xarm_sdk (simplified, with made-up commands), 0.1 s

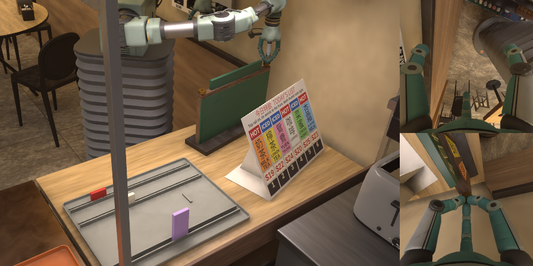R 599 11 270, 1 0 -100, 6 100 0, 6, tips 0 -11 146, 9 5 146, -10 6 147. L 298 262 288, 0 0 -100, 0 -100 0, 142, tips 0 82 147, 71 -41 147, -71 -41 147. Base. Camera 457 -1698 974, -6 84 -54, 99 10 5
right.set_servo_cartesian([599.0, 11.0, 270.3, -180.0, 0.5, 176.6])
right.set_gripper_position(36)
right.move_thumb(0.0, -10.8, 146.4)
right.move_index(8.9, 5.3, 146.4)
right.move_middle(-10.0, 6.2, 146.5)
left.set_servo_cartesian([298.1, 262.5, 288.2, 179.9, 0.1, 0.0])
left.set_gripper_position(850)
left.move_thumb(0.0, 82.0, 146.6)
left.move_index(71.1, -41.0, 146.5)
left.move_middle(-71.1, -41.0, 146.5)
base.move(0.0, 0.0, 0.0)

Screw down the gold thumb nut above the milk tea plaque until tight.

right.set_servo_cartesian([598.1, 10.5, 267.0, -179.9, 0.5, 147.6])
right.set_gripper_position(70)
right.move_thumb(0.0, -13.2, 148.0)
right.move_index(11.9, 8.3, 147.4)
right.move_middle(-11.5, 8.1, 147.8)
left.set_servo_cartesian([298.7, 262.6, 288.1, 179.9, 0.2, 0.0])
base.move(-0.1, 0.0, 0.0)
